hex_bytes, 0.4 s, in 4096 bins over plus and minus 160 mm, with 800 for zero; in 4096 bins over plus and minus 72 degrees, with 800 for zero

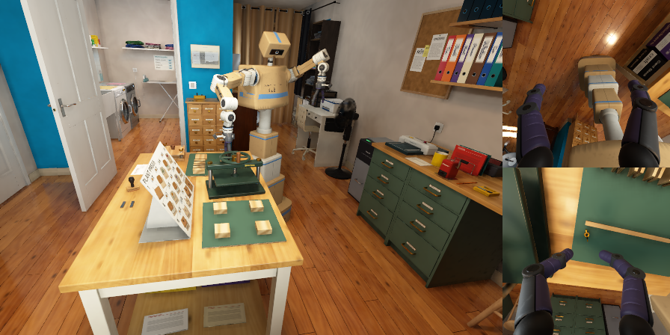R -117 544 1350, 0 100 0, -31 0 95, 40, tips 0 -29 146, 0 28 146. L 505 280 1823, 0 100 0, -69 0 -72, 126, tips 0 75 146, 0 -74 147. Base. Camera 1464, 2 41 91, 100 -5 0

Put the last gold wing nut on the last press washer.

8098038C48037FBBB1AE5800800800800800800800800800800800800000800800800800800800800800800
